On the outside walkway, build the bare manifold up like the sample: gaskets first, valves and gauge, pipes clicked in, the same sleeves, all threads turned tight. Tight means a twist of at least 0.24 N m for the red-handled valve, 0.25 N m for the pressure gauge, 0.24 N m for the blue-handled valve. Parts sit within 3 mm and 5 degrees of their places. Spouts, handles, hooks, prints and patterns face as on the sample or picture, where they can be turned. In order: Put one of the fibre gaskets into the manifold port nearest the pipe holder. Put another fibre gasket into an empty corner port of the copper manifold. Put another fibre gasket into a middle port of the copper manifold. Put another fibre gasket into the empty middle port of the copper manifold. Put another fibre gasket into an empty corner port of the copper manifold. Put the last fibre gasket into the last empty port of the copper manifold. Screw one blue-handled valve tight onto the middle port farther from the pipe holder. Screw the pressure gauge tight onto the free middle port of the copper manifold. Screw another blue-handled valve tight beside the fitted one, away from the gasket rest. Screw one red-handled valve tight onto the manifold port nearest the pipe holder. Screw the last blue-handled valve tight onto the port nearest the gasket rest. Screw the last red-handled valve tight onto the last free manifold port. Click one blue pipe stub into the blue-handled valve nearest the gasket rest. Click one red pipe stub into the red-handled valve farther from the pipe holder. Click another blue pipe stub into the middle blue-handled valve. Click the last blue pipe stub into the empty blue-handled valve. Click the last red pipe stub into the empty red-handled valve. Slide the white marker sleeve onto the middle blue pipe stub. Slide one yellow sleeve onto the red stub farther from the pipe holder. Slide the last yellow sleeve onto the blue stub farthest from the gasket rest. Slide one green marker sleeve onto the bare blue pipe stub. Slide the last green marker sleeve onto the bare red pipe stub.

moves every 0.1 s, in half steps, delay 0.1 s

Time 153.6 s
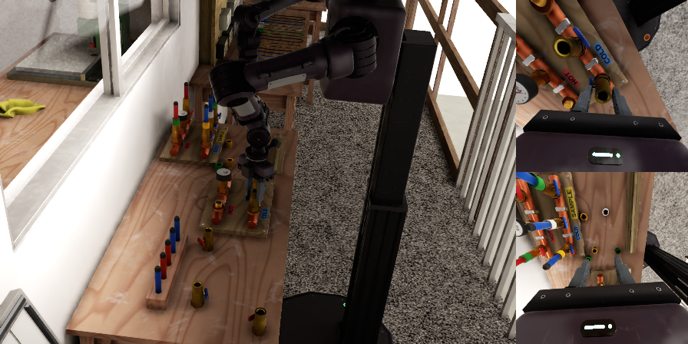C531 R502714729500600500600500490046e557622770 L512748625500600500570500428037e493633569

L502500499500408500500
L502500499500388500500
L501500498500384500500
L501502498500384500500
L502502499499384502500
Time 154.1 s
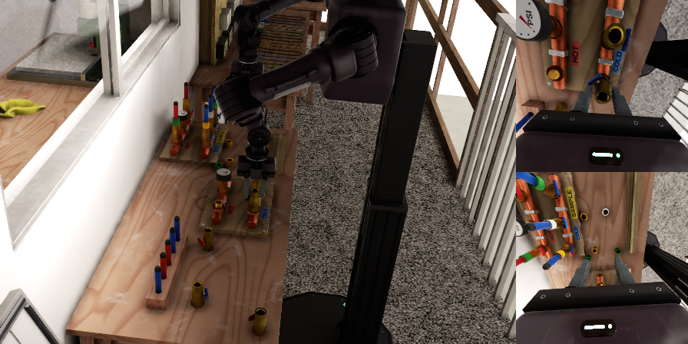C531 R502714729500600500600500490046e557622770 L512748625501600500600499510037e497640563

L502500499499384502500
L502500499500382500500
L501502498500384500500
L501502498500384500500e518524488
L502500501499384502500
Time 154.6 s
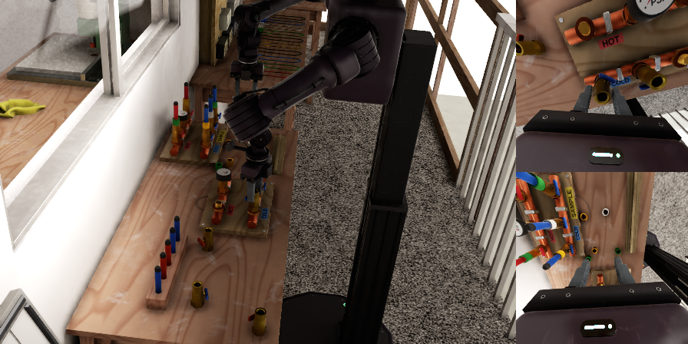C531 R502714729500600500600500490046e557622770 L512748625501600500536500593037e503649557

L502500501499384502500
L502500501500384500500
L502500499500384500500
L502502499500384500500
L501502498500384500500e520520493
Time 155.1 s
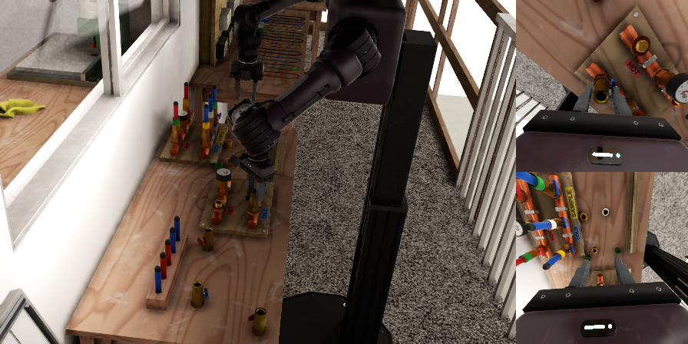C531 R502714729500600500600500490046e557622770 L512748625500600500434500575037e509656554

L501500498500384500500
L502500499499382502500
L502502499500384500500e513514499
L502502499500392500463e499500502
L501500498500432500500
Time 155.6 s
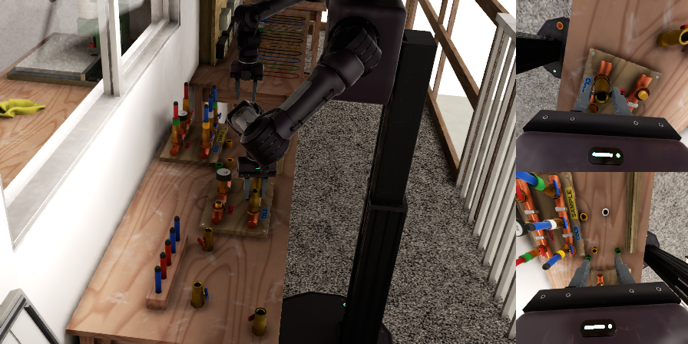C531 R502714729500600500600500490046e557622770 L512748625500600500403500476037e514661553

L502500501500476500500
hold
hold
hold
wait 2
L501500498500548500500
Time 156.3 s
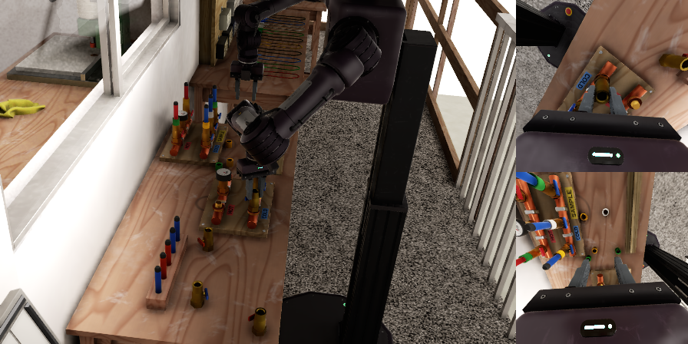C531 R502714729500600500600500490046e557622770 L512748625500600500410500457025e514661553

L501500498500598500500
L501500498500616500500
L501500498500618500500e474472505
L501500498500618500500
L501500498500616500500
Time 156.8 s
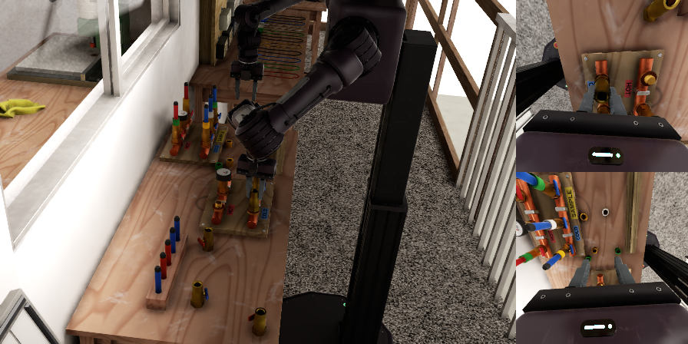C531 R502714729500600500600500490046e557622770 L512748625500600500406500534025e510657554

L499500498500616500500
L499500498500618500500e476470512
L499500498500618500500
L498500499500618500500
L498500499500618500500
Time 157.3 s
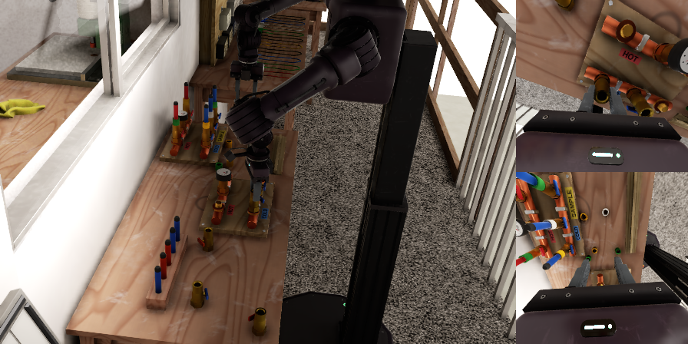C531 R502714729500600500600500490046e557622770 L513748625500600500487500599025e504650557

L498500499500618500500
L498500499500616500500e476466520
L500500500500618500500
L500500500500618500500
L500500500500618500500
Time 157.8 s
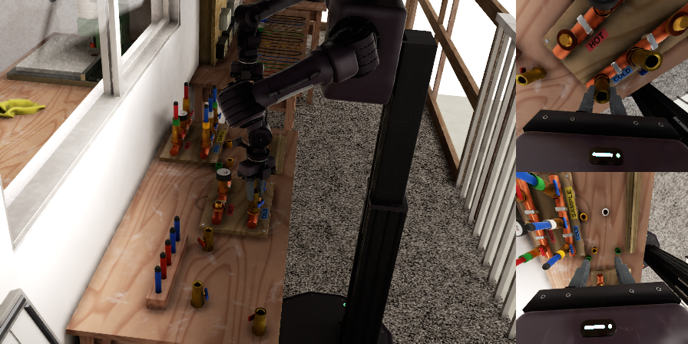C531 R502714729500600500600500490046e557622770 L513748625500600500583500556025e498642561

L500500500500616500500
L500500500500618500500
L500500500500618500500e488478522
L500500500500608500512
L500500500500568500500
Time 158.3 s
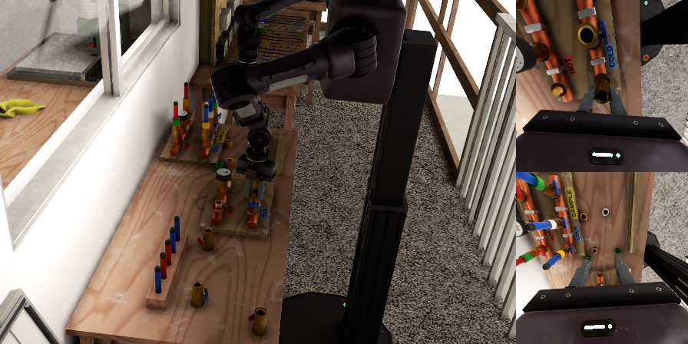C531 R502714729500600500600500490046e557622770 L512748625500600500587500451025e494634568

hold
hold
hold
hold
L504502499500492500500
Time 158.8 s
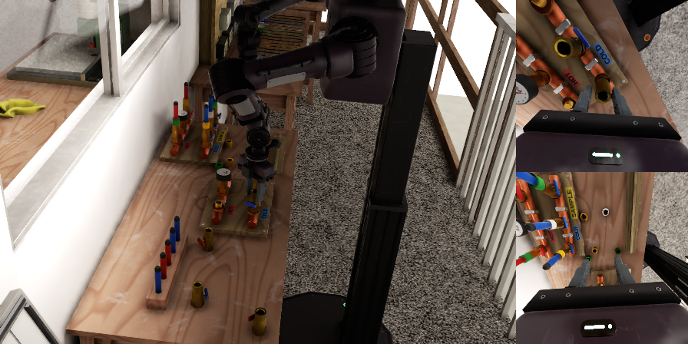C531 R502714729500600500600500490046e557622770 L512748625500600500569500428037e493632570

L502502499500452500500
L502500499500408500500
L502500499500388500500
L501500498500384500500
L501500498500384500500
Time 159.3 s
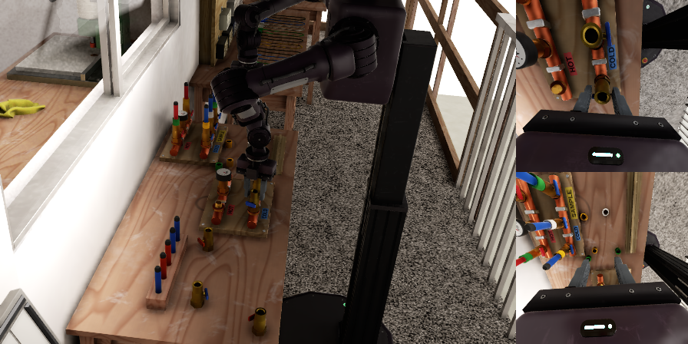C531 R502714729500600500600500490046e557622770 L512748625500600500597500477037e496638565

L502502499500384500500
L502502499500384500500
L501500498499384502500
L501500498499382502500
L502502499500384500500
